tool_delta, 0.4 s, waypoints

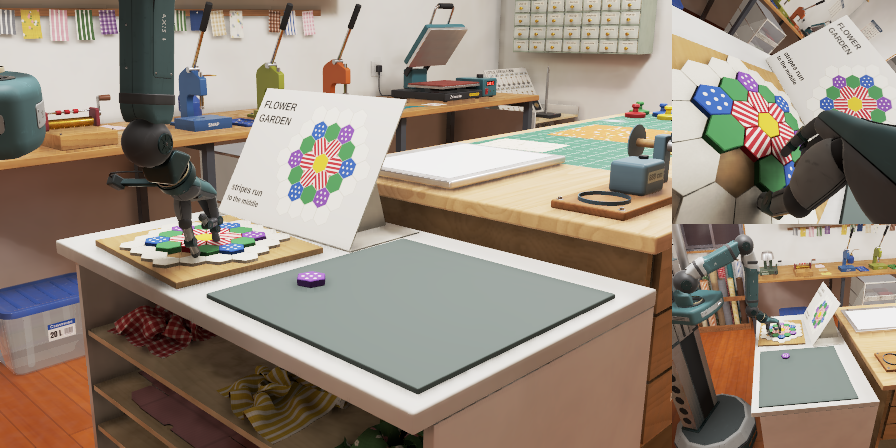R -232 360 1257, 14 99 7, 37 -11 92, 35, tips 15 12 124, 15 80 126, 7 43 73. Base. Camera 399, 0 25 97, 100 1 0

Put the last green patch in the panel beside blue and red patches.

R493500482501500501500t501500500i500500500m499500501 B500500500
